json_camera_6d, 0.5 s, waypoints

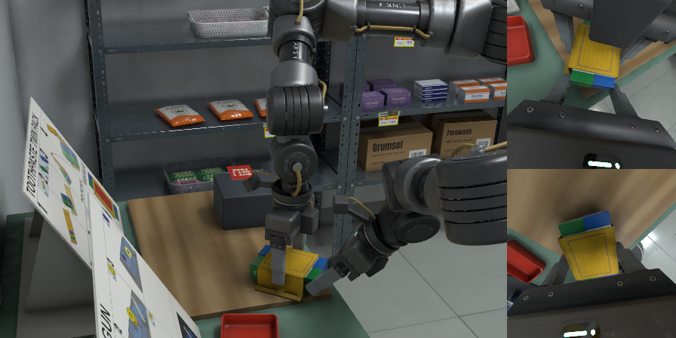R 62 167 1202, -1 91 42, 42 -38 83, 81. L 119 183 1183, -62 55 56, 42 -37 83, 70. Base. Camera 699, 2 -91 -42
{"right": {"position": [0.062, 0.167, 1.202], "rotation": [-0.907, -0.189, 0.376, 0.421, -0.376, 0.826], "gripper": 0.081}, "left": {"position": [0.119, 0.183, 1.183], "rotation": [-0.666, -0.746, 0.005, 0.421, -0.369, 0.829], "gripper": 0.070}, "base": [0.000, 0.000, 0.000]}

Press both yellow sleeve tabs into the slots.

{"right": {"position": [0.061, 0.175, 1.205], "rotation": [-0.907, -0.191, 0.376, 0.421, -0.374, 0.826], "gripper": 0.096}, "left": {"position": [0.118, 0.190, 1.183], "rotation": [-0.663, -0.748, 0.005, 0.424, -0.370, 0.827], "gripper": 0.065}, "base": [0.000, 0.000, 0.000]}
